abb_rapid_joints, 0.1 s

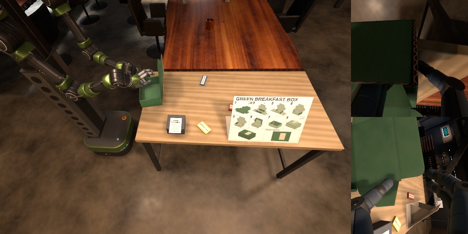R joints 3 15 103 31 -99 -28, 661 -97 1088, 69 66 -30, 38 2 92, 56, tips 0 -37 146, 12 36 147, -12 36 146. L joints -25 6 82 -47 -89 -50, 555 118 831, 45 2 -89, -5 100 0, 7, tips 0 19 145, 12 -7 146, -12 -4 146. Torso joints 707. Base. Camera 938 -889 1817, -11 56 -82, 99 8 -7
T_ROB_R: MoveAbsJ [2.9,14.7,102.9,31.1,-98.7,-28.3], vmax, fine, tool0;
T_ROB_R: g_MoveTo 55.9;
T_ROB_R: Set_thumb [0.0,-37.1,145.5];
T_ROB_R: Set_index [11.5,36.2,146.7];
T_ROB_R: Set_middle [-11.5,35.6,146.3];
T_ROB_L: MoveAbsJ [-25.4,5.8,82.4,-46.9,-88.7,-50.2], vmax, fine, tool0;
T_ROB_L: g_MoveTo 7.0;
T_ROB_L: Set_thumb [0.0,18.9,145.0];
T_ROB_L: Set_index [11.5,-6.7,146.2];
T_ROB_L: Set_middle [-11.5,-3.7,146.2];
Set_torso [707.4];
Set_base [0.0,0.0,0.0];

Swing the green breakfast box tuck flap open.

T_ROB_R: MoveAbsJ [2.4,16.6,100.4,31.4,-99.9,-28.1], vmax, fine, tool0;
T_ROB_R: g_MoveTo 56.0;
T_ROB_R: Set_thumb [0.0,-36.8,145.5];
T_ROB_R: Set_index [11.5,36.3,146.7];
T_ROB_R: Set_middle [-11.5,35.8,146.1];
T_ROB_L: MoveAbsJ [-25.4,5.8,82.2,-46.9,-88.6,-50.2], vmax, fine, tool0;
T_ROB_L: g_MoveTo 0.0;
T_ROB_L: Set_thumb [0.0,10.9,142.0];
T_ROB_L: Set_index [11.5,-1.7,144.2];
T_ROB_L: Set_middle [-11.5,2.3,143.2];
Set_base [-0.1,-0.1,0.0];
